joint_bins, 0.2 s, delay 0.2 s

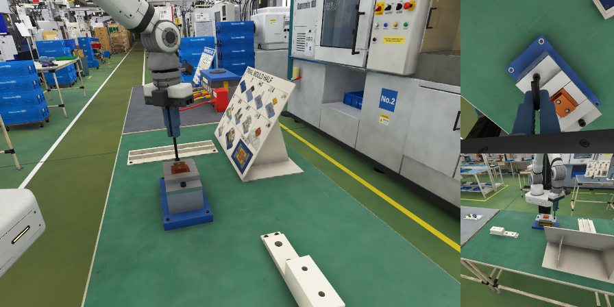R joints -45 27 104 0 49 -24, 427 369 167, 1 1 -100, 93 -36 0, 5. Torso joints 512. Base. Camera 598 -315 405, -4 91 -40, 100 2 -4

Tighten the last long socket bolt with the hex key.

128 128 127 130 130 38 0 128 128 128 128
